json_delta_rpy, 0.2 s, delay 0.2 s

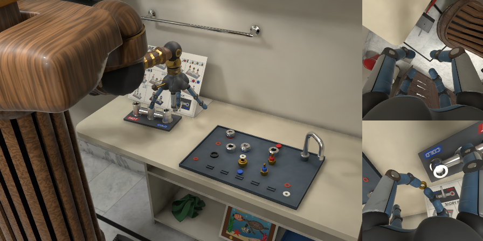R 748 -58 103, 0 0 -100, 96 27 0, 16, tips 0 -18 163, 121 0 175, 0 18 163, -130 0 171. L 436 300 275, 0 0 -100, -26 -96 0, 60, tips 0 40 179, 39 0 179, 0 -40 179, -40 0 179. Base. Camera -692 -786 1067, 75 37 -54, 40 -91 -6

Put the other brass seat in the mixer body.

{"right": {"position": {"x": 0.9, "y": 16.3, "z": -0.6}, "rotation": {"roll": 0.1, "pitch": 0.0, "yaw": -1.6}, "grip": 0.01}}
